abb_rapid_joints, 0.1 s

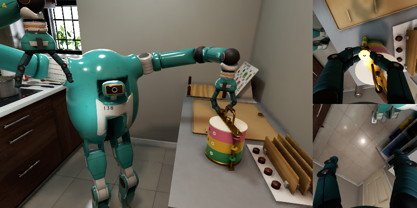R joints 109 95 -56 119 128 -112 -31, 289 -301 357, 0 0 -100, 0 100 0, 126, tips 0 -75 146, 12 74 147, -12 74 147. L joints 90 77 -71 86 -79 94 56, 496 365 188, 0 0 -100, 90 44 0, 18, tips 0 19 145, 12 -16 146, -12 -17 146. Torso joints 482. Base. Camera 992 -353 519, -76 54 -36, 57 82 3
T_ROB_R: MoveAbsJ [108.6,95.0,-56.0,118.9,128.4,-112.5,-31.2], vmax, fine, tool0;
T_ROB_R: g_MoveTo 126.1;
T_ROB_R: Set_thumb [0.0,-74.9,145.6];
T_ROB_R: Set_index [11.5,73.6,146.7];
T_ROB_R: Set_middle [-11.5,73.6,146.7];
T_ROB_L: MoveAbsJ [90.4,77.4,-70.7,86.4,-79.3,94.3,55.9], vmax, fine, tool0;
T_ROB_L: g_MoveTo 18.1;
T_ROB_L: Set_thumb [0.0,18.9,145.1];
T_ROB_L: Set_index [11.5,-15.6,146.1];
T_ROB_L: Set_middle [-11.5,-16.9,146.0];
Set_torso [481.9];
Set_base [0.0,0.0,0.0];

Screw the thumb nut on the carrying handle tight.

T_ROB_R: MoveAbsJ [108.6,95.1,-56.0,118.9,128.4,-112.4,-31.2], vmax, fine, tool0;
T_ROB_L: MoveAbsJ [89.3,77.2,-69.0,86.8,-79.9,94.9,32.0], vmax, fine, tool0;
T_ROB_L: g_MoveTo 2.7;
T_ROB_L: Set_thumb [0.0,4.4,139.5];
T_ROB_L: Set_index [11.5,-7.1,142.6];
T_ROB_L: Set_middle [-11.5,-7.4,142.5];
